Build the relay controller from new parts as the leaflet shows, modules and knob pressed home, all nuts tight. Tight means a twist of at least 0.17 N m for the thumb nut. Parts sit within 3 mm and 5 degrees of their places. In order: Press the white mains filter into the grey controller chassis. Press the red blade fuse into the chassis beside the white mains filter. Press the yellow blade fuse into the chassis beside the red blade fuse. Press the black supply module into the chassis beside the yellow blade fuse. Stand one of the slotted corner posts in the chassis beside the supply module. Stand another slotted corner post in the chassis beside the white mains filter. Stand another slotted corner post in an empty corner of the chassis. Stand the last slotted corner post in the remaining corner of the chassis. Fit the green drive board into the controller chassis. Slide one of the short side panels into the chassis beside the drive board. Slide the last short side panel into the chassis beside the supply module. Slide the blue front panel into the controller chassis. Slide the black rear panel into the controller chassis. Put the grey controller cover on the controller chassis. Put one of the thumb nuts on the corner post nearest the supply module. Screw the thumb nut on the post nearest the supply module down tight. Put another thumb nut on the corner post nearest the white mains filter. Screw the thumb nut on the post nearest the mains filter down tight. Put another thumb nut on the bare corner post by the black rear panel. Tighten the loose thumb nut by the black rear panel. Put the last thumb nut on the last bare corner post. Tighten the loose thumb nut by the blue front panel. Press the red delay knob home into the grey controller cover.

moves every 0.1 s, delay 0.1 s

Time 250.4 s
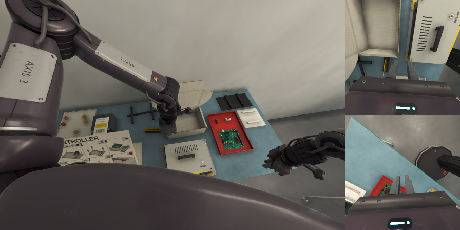C558 R610657278499600500436500423012e630553216 L497648317500600500516500401024e439531319 E510558

B497506488
B494513475
B492520462
B489526451
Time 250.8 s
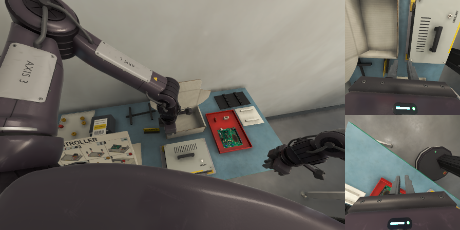C558 R609657278499600500437499423012e628553212 L496648316500600500516500401024e437531319 E510558

B487531442
B486534435
B485537430
B485538427
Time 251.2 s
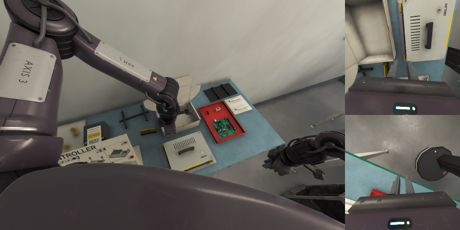C558 R610657278499600500436500423012e628553212 L496648317500600500516500401024e439531320 E510558

B485538427
B485537428
B486535433
B488531440
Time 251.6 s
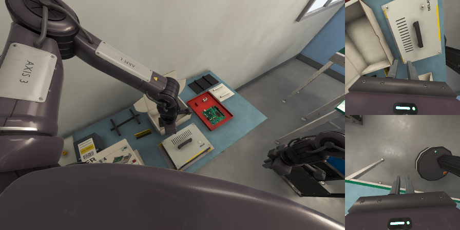C558 R610657278499600500436500423012e628553213 L497648317500600500516500401024e439531320 E510558

B489527449
B491521460
B494514472
B497507485
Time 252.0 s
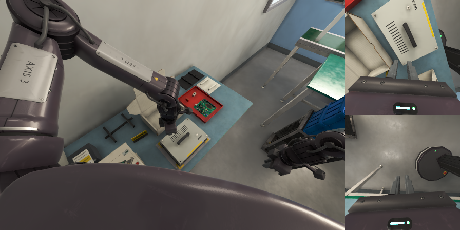C558 R610657279499600500436500423012e630553215 L497648317500600500516500401024e440531320 E510558

hold
hold
hold
hold
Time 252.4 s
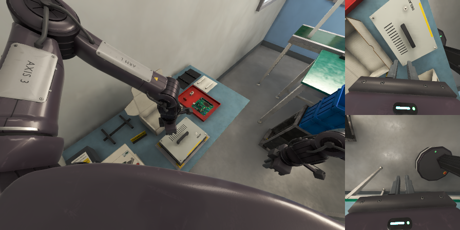C558 R610657278499600500436499423012e630553216 L497648317500600500516500401024e439531319 E510558

hold
hold
hold
hold
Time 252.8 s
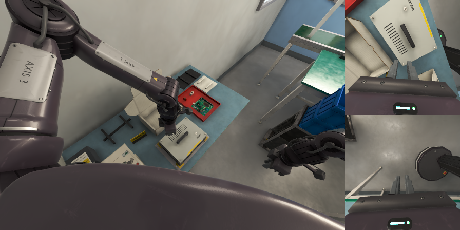C558 R610657278499600500436500423012e630553216 L497648317500600500516500401024e439531319 E510558

hold
hold
L496494499
L491491500
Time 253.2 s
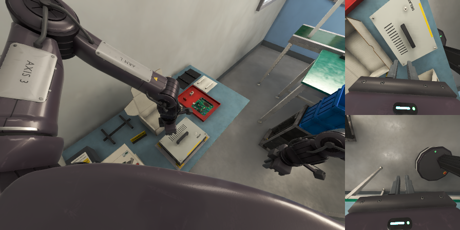C558 R610657278499600500436499423012e630553216 L496648317500600500516500401024e438530318 E510558

L479494503
L465499506500499500500e461508495
L451501506500492500500e440525491
L441501505500484500500e428533481
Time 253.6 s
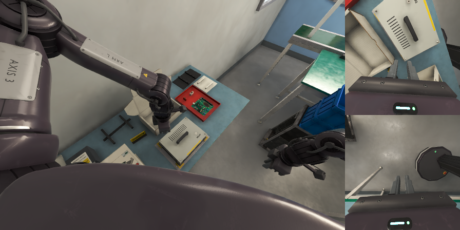C558 R609657278499600500436499423012e630552216 L485645319501600500518500402024e420534316 E510558

L436499501500477500500e429526469
L435497496500472500500
L438494493500468500500e443513453
L439494491500466501500e448516447
